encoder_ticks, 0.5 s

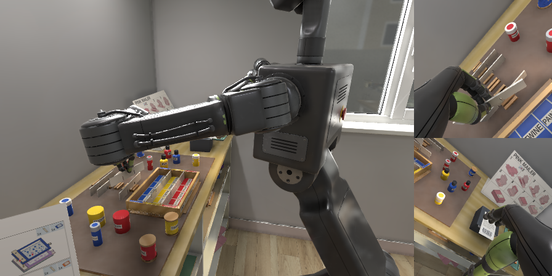R joints 52 84 -39 127 -97 68 -160, 402 -302 1050, -1 0 -100, 92 40 -1, 96, tips 15 -12 123, 21 106 124, 4 106 125, -13 107 122, -28 104 102. L joints 75 48 -86 99 51 -71 67, 544 222 904, -11 -1 -99, -98 -16 11, 0, tips 15 -41 123, 23 -53 125, 5 -53 125, -10 -41 58, -21 -40 53. Torso joints 441. Base. Camera -159 684 1301, 56 -76 -33, -80 -60 0
2642,3000,1599,3495,943,2822,222,96,15,-12,123,21,106,124,4,106,125,-13,107,122,-28,104,102,2902,2589,1071,3172,2627,1240,2806,0,15,-41,123,23,-53,125,5,-53,125,-10,-41,58,-21,-40,53,441,0,0,2048

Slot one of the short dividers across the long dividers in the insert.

2642,2998,1598,3493,942,2823,222,96,15,-12,123,21,106,124,4,106,125,-13,107,122,-28,104,102,2872,2765,1060,3349,2717,1474,2415,0,16,-57,117,21,-43,121,5,-45,120,-10,-42,56,-22,-41,51,441,0,0,2048
